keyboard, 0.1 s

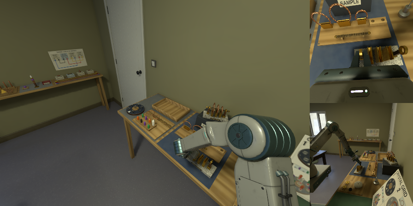R 244 651 477, 51 72 46, 66 1 -75, 11. Base. Camera 728, 0 53 85, 100 0 0

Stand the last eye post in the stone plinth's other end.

> f1 x11
